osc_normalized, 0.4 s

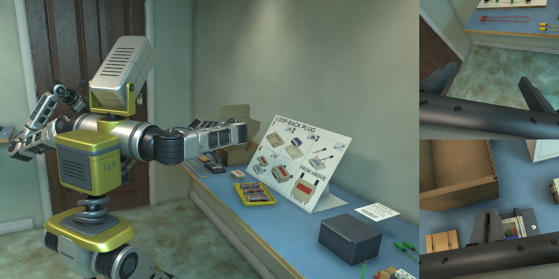R 566 -138 36, 46 -33 -82, -59 -81 0, 7. L 323 414 244, 80 -10 -59, -39 -83 -39, 110. Camera -662 -728 536, 85 44 -28, 47 -88 3

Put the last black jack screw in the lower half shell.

[0.000, 0.000, -0.029, 0.000, 0.000, 0.000, 1.00, 0.000, 0.000, 0.000, 0.000, 0.000, 0.000, -1.00]
